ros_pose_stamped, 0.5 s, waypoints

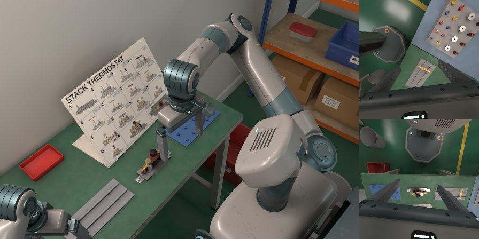R 362 -18 242, 0 0 -100, 0 100 0, 128. L 400 384 152, 2 -15 -99, 71 69 -9, 128. Base. Camera -79 407 1026, 49 -46 -74, -69 -72 -1
right_pose: {position: {x: 0.3616, y: -0.0179, z: 0.2417}, orientation: {x: 0.000, y: -1.000, z: 0.001, w: 0.001}}
right_gripper: {position: 0.1280}
left_pose: {position: {x: 0.4004, y: 0.3845, z: 0.1519}, orientation: {x: 0.386, y: 0.920, z: -0.065, w: 0.036}}
left_gripper: {position: 0.1280}
base: {forward: 0.0000, left: 0.0000, turn_left: 0.000}

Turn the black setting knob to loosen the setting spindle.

right_pose: {position: {x: 0.3615, y: -0.0178, z: 0.2418}, orientation: {x: 0.000, y: -1.000, z: 0.001, w: 0.001}}
left_pose: {position: {x: 0.4249, y: 0.2984, z: 0.1713}, orientation: {x: 0.533, y: 0.846, z: -0.002, w: -0.001}}
